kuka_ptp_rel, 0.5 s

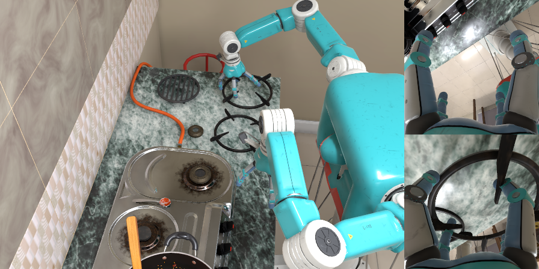R joints 31 94 -46 95 -83 80 21, 340 -559 76, -16 2 -99, -97 18 16, 126, tips 0 -64 123, 49 0 126, 0 88 115, -48 0 126. L joints 102 51 -60 113 -65 101 -2, 347 120 340, 0 0 -100, 0 -100 0, 126, tips 0 73 123, 73 0 123, 0 -73 123, -73 0 123. Torso joints 458. Base. Camera 549 844 1299, -3 -68 -73, -100 6 -1

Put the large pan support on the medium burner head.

R: PTP_REL {A1 0.27, A2 -0.09, A3 0.23, A4 0.61, A5 -0.08, A6 0.39, A7 0.78}
R: GRIP(123.9)
L: PTP_REL {A1 0.01, A2 0.01, A3 0.02, A4 0.05, A5 0.02, A6 -0.01, A7 0.05}
